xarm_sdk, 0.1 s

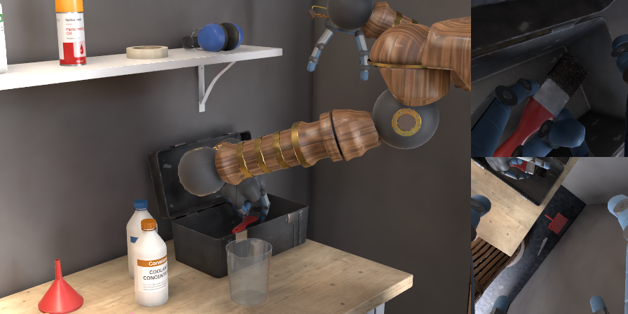R 631 -262 1453, 12 9 -99, -16 -98 -11, 195, tips 0 -110 179, 109 0 179, 0 109 179, -109 0 179. L 776 -31 1011, 23 -52 -82, 34 -75 57, 69, tips 0 115 178, 34 -1 188, 0 26 114, -32 -1 187. Camera -592 1370 1708, 69 -68 -26, -70 -71 -1
right.set_servo_cartesian([630.7, -262.1, 1453.3, -173.9, -6.2, -9.7])
right.set_gripper_position(850)
right.move_thumb(0.0, -109.6, 178.9)
right.move_index(109.4, 0.0, 179.0)
right.move_middle(0.0, 109.4, 179.0)
right.move_ring(-109.4, 0.0, 179.0)
left.set_servo_cartesian([776.3, -31.4, 1010.8, 145.3, 0.1, 24.4])
left.set_gripper_position(302)
left.move_thumb(0.0, 114.7, 177.7)
left.move_index(34.1, -1.4, 187.9)
left.move_middle(0.0, 25.7, 113.7)
left.move_ring(-31.8, -0.8, 186.9)

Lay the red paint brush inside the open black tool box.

right.set_servo_cartesian([630.4, -262.2, 1453.3, -173.8, -6.2, -9.7])
left.set_servo_cartesian([776.5, -30.5, 970.9, 145.1, -0.3, 25.1])
left.set_gripper_position(301)
left.move_thumb(0.0, 114.4, 177.8)
left.move_index(22.3, -1.0, 184.3)
left.move_middle(0.0, 26.0, 113.9)
left.move_ring(-20.5, -0.8, 183.3)
